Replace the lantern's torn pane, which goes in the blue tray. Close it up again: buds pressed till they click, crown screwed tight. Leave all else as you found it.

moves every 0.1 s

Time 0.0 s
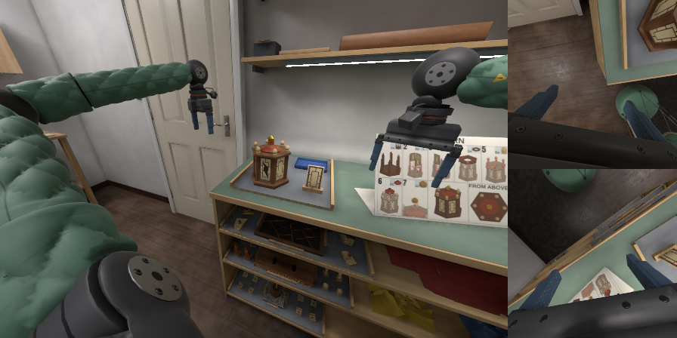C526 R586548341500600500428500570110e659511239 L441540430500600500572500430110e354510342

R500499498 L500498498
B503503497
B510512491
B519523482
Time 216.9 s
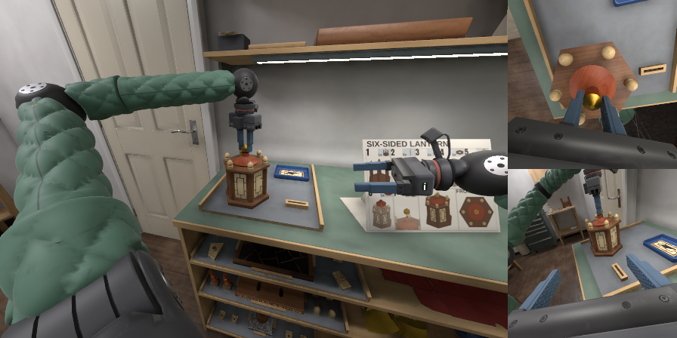C526 R561549345413526542544500590110e675565219 L488550397499600500574501433029e369510360

L500501499500554499500
L500501498500554500500
L501501498500555500500
L501501498500556500500
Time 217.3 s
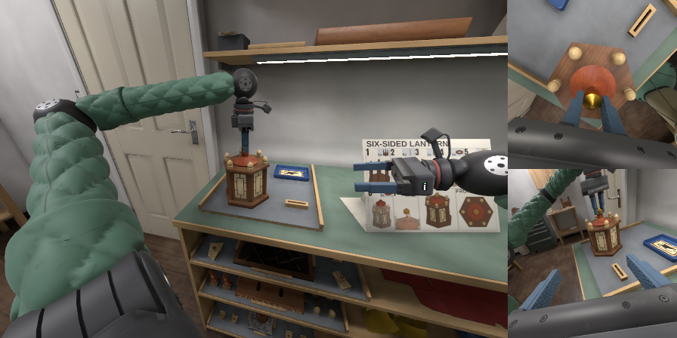C526 R561549345413526542544500590110e674565219 L488550397500600500507501400029e368518364

L501501498500555500500
L501501498500555500500
L500501498500554500500
L500501498500554500500
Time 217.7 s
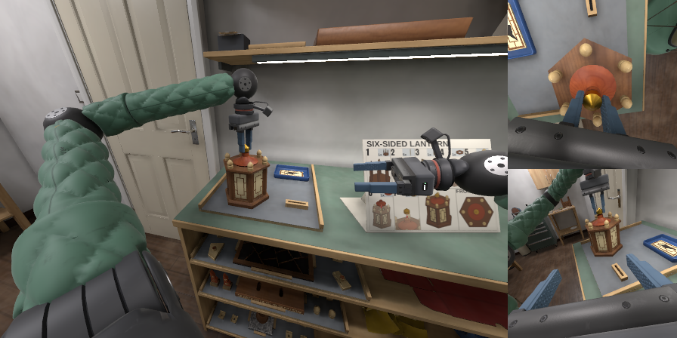C526 R561549345413526542544500590110e674565219 L488550397500600501434501425029e369524366

L500501498500554500500
L501501498500555500500
L501501498500554500500e506505506
L501501498500554500500
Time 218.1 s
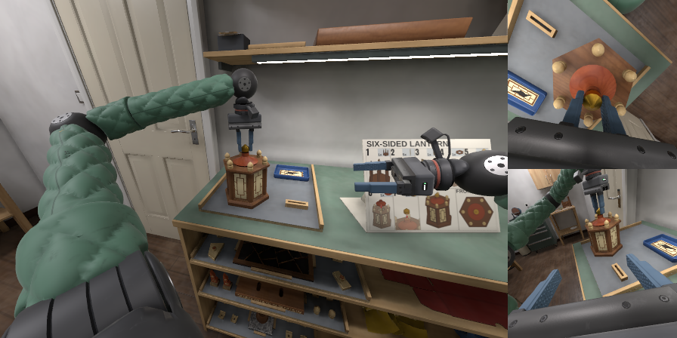C526 R561549345413526542544500590110e674565219 L488550397500600501400500493029e369527368

L500501498500555500500
L500501498500555500500
L500501498500554500500
L500501498500553500500
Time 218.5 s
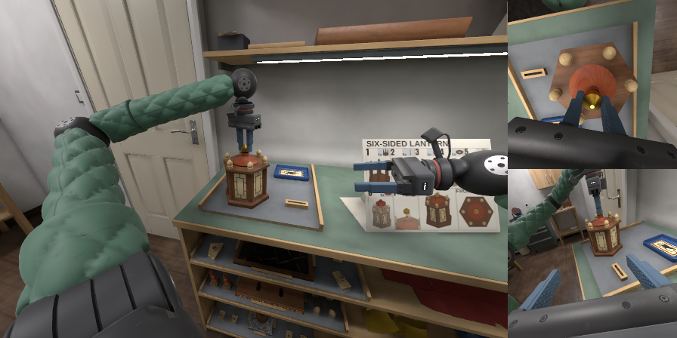C526 R561549345413526542544500590110e674565219 L488550397501600500425500566029e369530369

L500501498500540500500
L500501498500521500500
hold
hold
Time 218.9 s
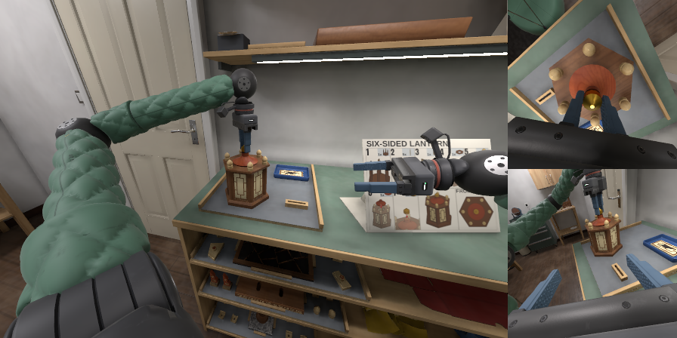C526 R561549345413526542544500590110e674565219 L488550397501600500453500588029e370530369

L500498498
hold
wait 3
L500498498500500500513
hold
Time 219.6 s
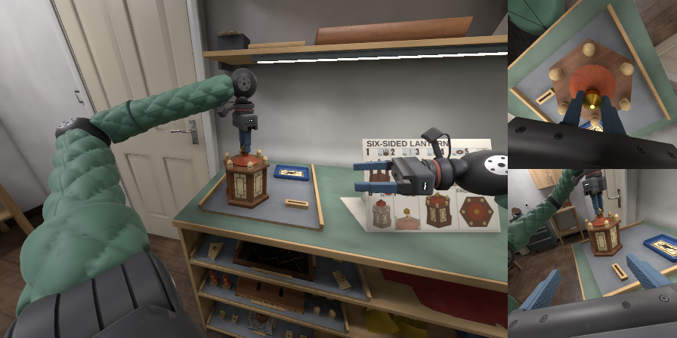C526 R561549345413526542544500590110e674565219 L488550397501600500453501588039e370530369

hold
hold
L500499499500490500500
L500500499500470500500
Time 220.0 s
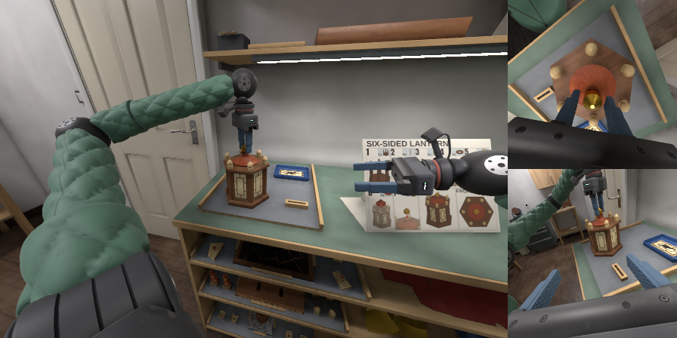C526 R561549345413526542544500590110e674565219 L488550397501600500445501583042e370530369

L500500499500453500500
L500499498500446500500
L500498498500446501500
L500497498500446501500e503488499
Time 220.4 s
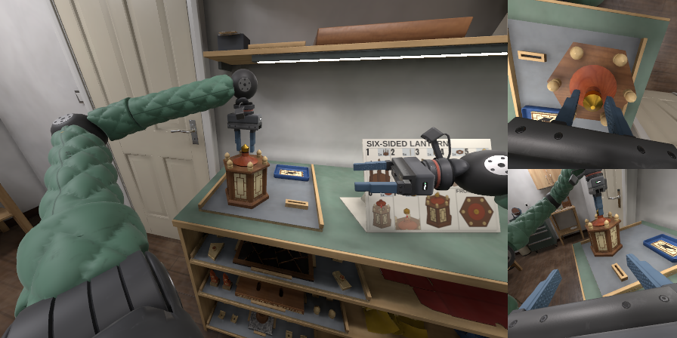C526 R561549345413526542544500590110e674565219 L488551397500600500402500522042e369527368

L500497499500445500500
L499498499500447500500
L499497498500447500500
L500497498501445500500
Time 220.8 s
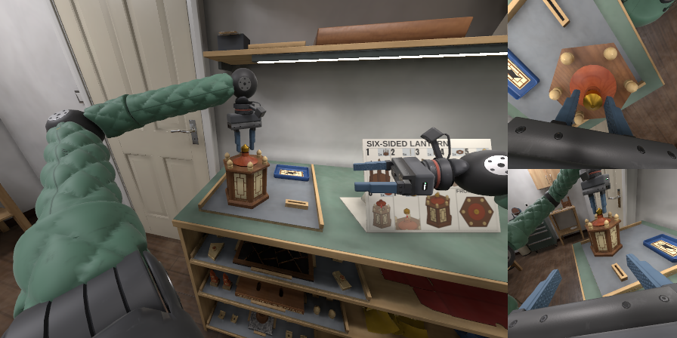C526 R561549345413526542544500590110e674565219 L488550397501600500415500447042e369525366

L500498498500445501500
L500498498500447501500
L500498498500446500500e502483495
L499498499500446500500
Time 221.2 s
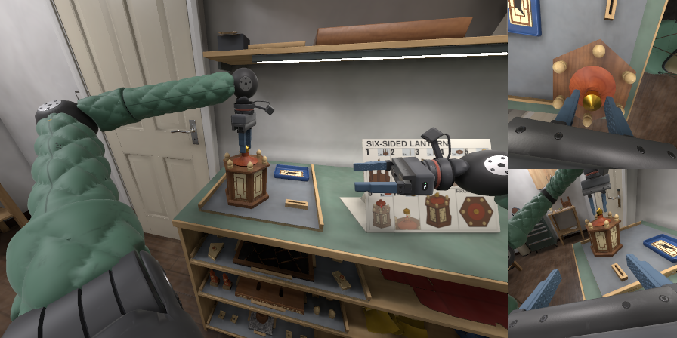C526 R561549345413526542544500590110e674565219 L488550397500600500477500403042e368518364

L499498499500446500500
L500497498501446500500
L500498497500445500500
L500498498500447500500
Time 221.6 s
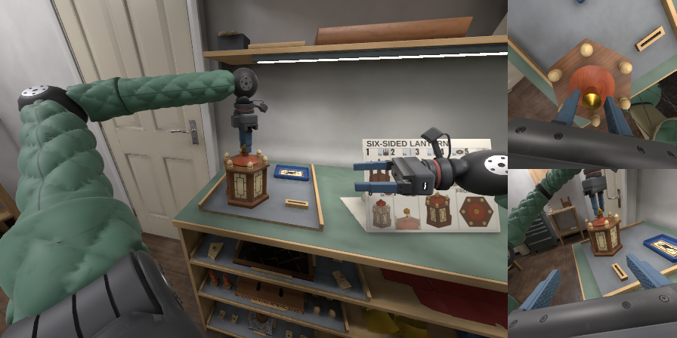C526 R561549345413526542544500590110e674565219 L488550397500600500552500415042e368510359

L499498499500447500500
L499498499500446500500
L500498499500446500500
L500499498500445500500
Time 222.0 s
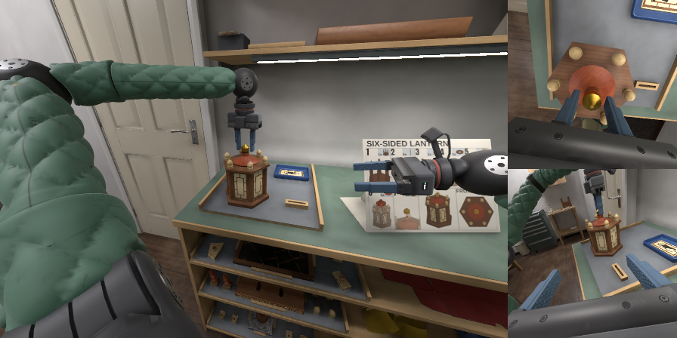C526 R561549345413526542544500590110e674565219 L488550397500600499597500476042e370497353

L500498498501446500500
L500498498501446500500
L500498498500447500500
L500498498500446500500
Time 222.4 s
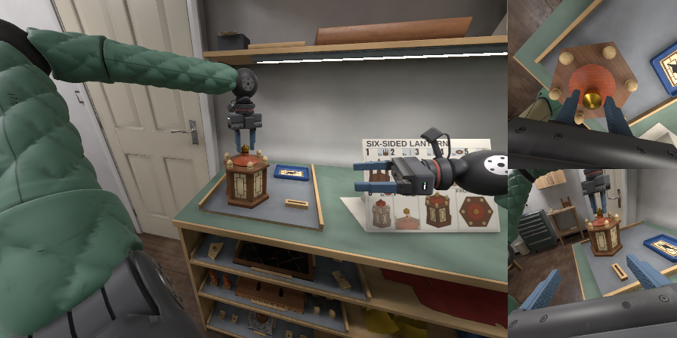C526 R561549345413526542544500590110e674565219 L488550397500600499586501551042e374482344

L500498499500446500500
L500498499501446500500
L499498499501456500500
L499498498500476500500
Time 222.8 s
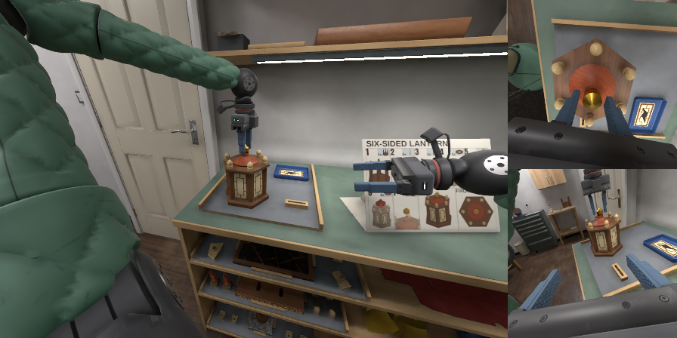C526 R560549346413526542544500590110e674565219 L488550397500600500535500594042e381466334

hold
hold
L500498499501500500460
L501497498501500500460
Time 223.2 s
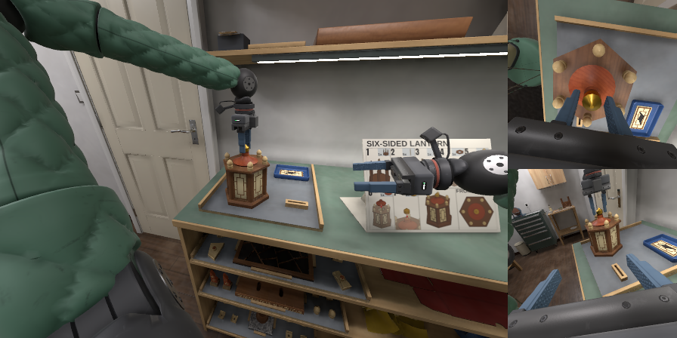C526 R560549346413526542544500590110e674565219 L488550397500600500532500595042e382465333

L501497498500501500460
hold
L499499499500500500490
L499499499500500500490
L500499499500510500490
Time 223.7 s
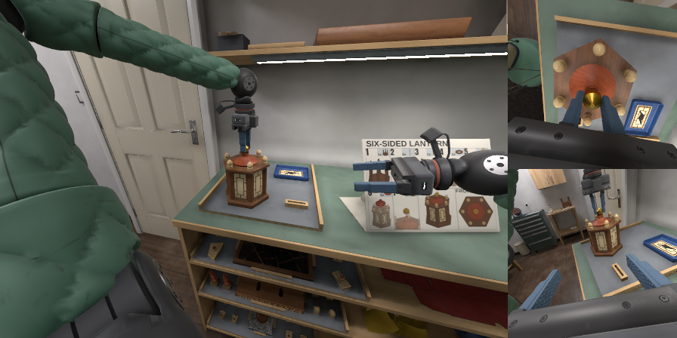C526 R560549346413526542544500590110e674565220 L488550397500600500533500594029e382465333

L500499499500530500500
L499500499500546500500
L499500499500553499500e484541531
L500501498500555499500
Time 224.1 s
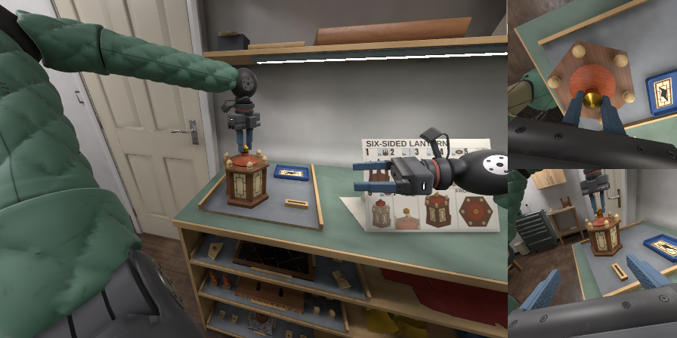C526 R560549346413526542544500590110e674565220 L488550397500600500579500562029e375478341

L501501498500554500500
L501502499500555500500
L501502499500554500500
L501502499500555500500
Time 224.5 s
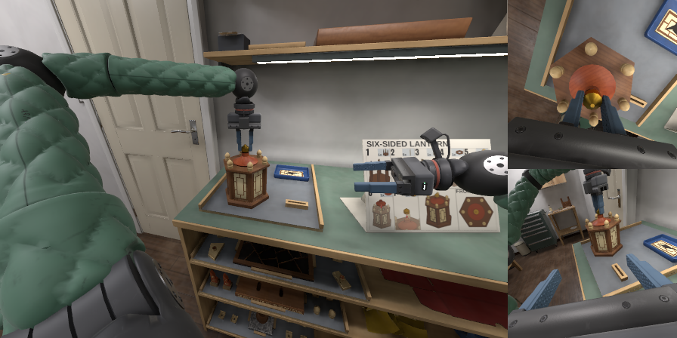C526 R561549346413526542544500590110e674565219 L488550397499600500600501490029e370494351

L501503498500556500500
L501503498499554500500
L501503498499554500500
L501503498500554500500
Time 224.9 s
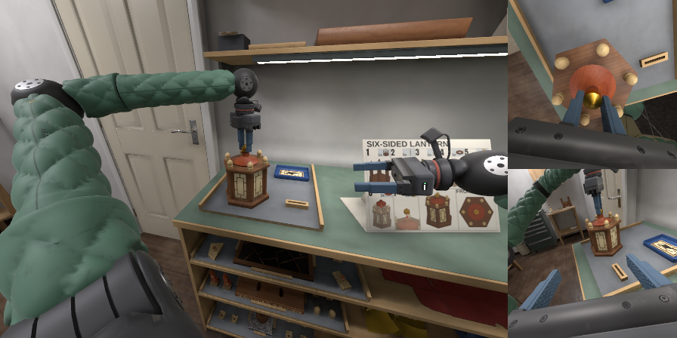C526 R561549345413526542544500590110e675565219 L488550397499600500563501422029e369508359

L501503498500555499500
L501503498500555499500
L501503497500554500500
L501503497499555500500
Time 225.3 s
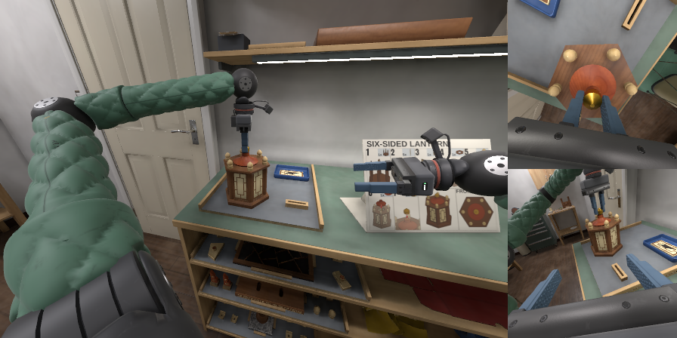C526 R561549345413526542544500590110e675565219 L488550397500600501491501400029e369517363

L501503497499555500500
L501503497499554500500
L501503497499556500500
L501503497499556500500
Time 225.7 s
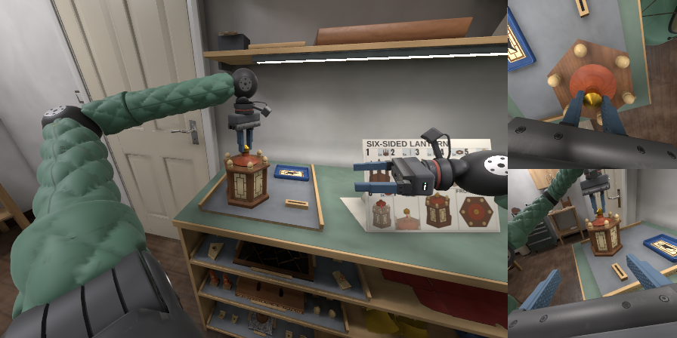C526 R561549345413526542544500590110e675565219 L488550397500600501424500435029e369522366

L501503497499556500500
L500503497499554500500
L500503496499554500500
L500503496499555500500
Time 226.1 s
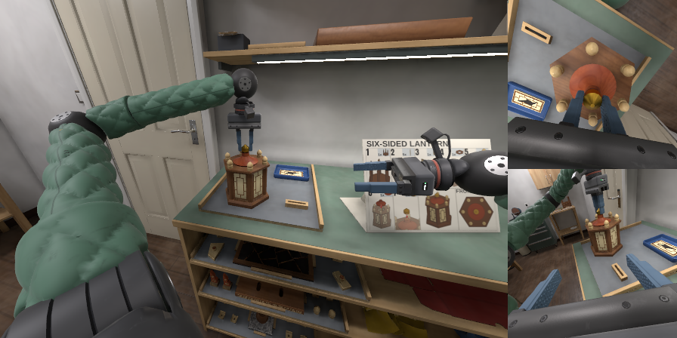C526 R561549345413526542544500590110e674565219 L488550397500600501400500508029e369526367

L500503496499555500500
L500503497499556500500e503507505
L500503497499554500500
L499503497500545500500
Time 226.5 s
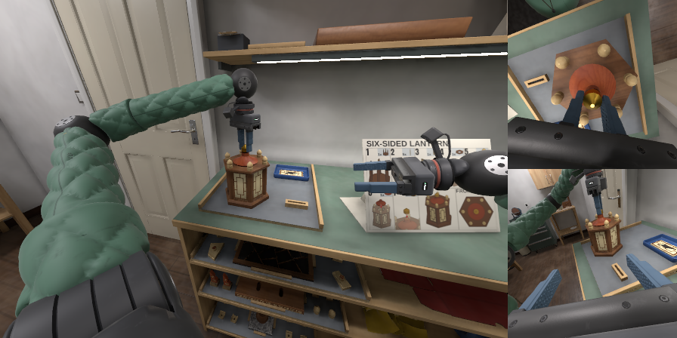C526 R561549345413526542544500590110e674565219 L488550397500600500435500576029e370529369

L499503497500525500500
hold
hold
L500498499500500500500
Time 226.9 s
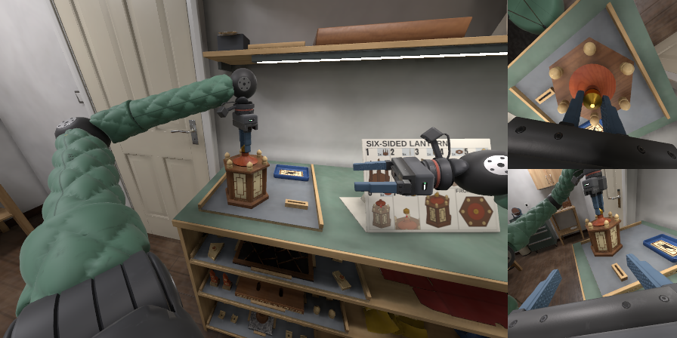C526 R560549345413526542544500590110e674565219 L488550397501600500453500588029e369530369

hold
hold
L499498498
L500498498
hold
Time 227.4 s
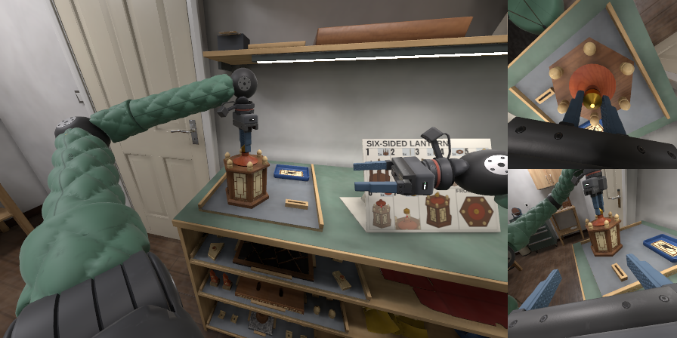C526 R560549345413526542544500590110e674565219 L488550397501600500453500588029e370530369

hold
hold
hold
L500498498500500500513
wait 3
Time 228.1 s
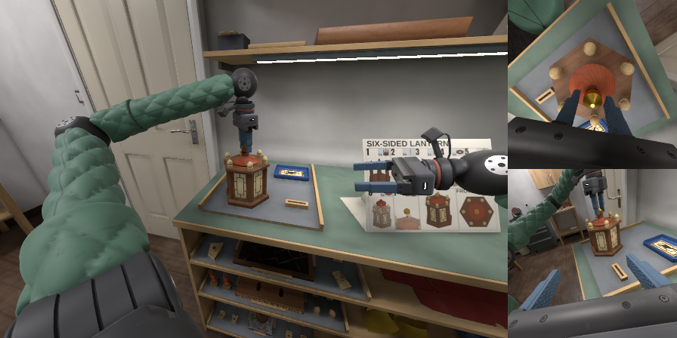C526 R561549345413526542544500590110e674565219 L488550397501600500453500588042e370529369

hold
hold
L499500498500488500500
L499501498499468501500
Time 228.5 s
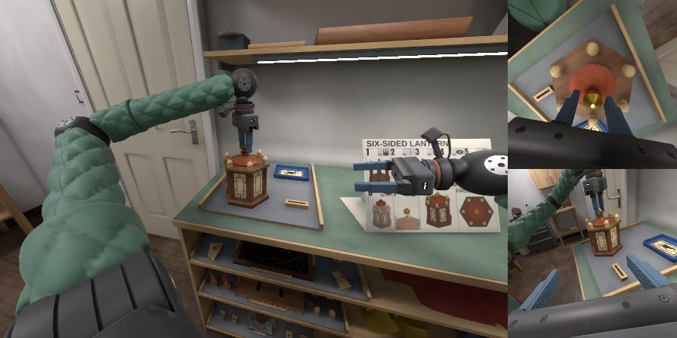C526 R561549345413526542544500590110e674565219 L488550397501600500443500582042e370529369

L499501497499452500500
L500499498500446500500
L499498498501446500500
L499497498500446501500e502488498
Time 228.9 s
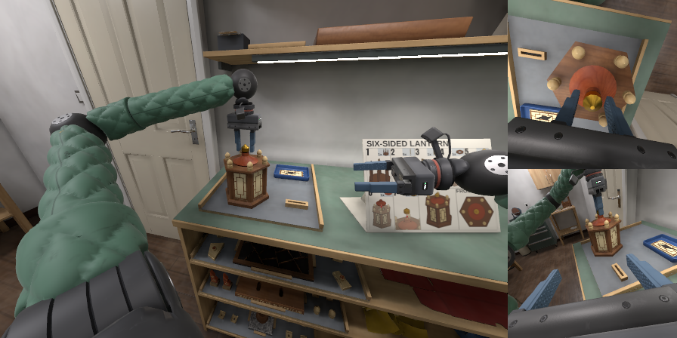C526 R561549345413526542544500590110e674565219 L488551397501600500402500520042e369527367

L500498498500446500500
L500497499500445500500
L500497499500446500500
L500497498500446500500
